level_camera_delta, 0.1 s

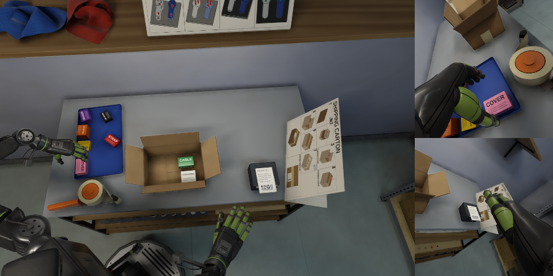R 68 939 104, 15 95 26, 46 -30 83, 30, tips 55 104 74, 27 144 97, 4 154 102, -18 145 97, -40 122 85. L -584 1122 436, 2 99 -12, -99 0 -16, 87, tips 15 4 124, 21 -98 126, 4 -98 126, -13 -98 122, -28 -98 106. Base. Camera 1237, 1 90 44, 100 -1 0

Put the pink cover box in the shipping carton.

R500500500500500500501t500500500i500499500m500500500r501500500l500500499 L501507500500500500482t500489500i500510500m500510500r500511500l501510503 B500500500
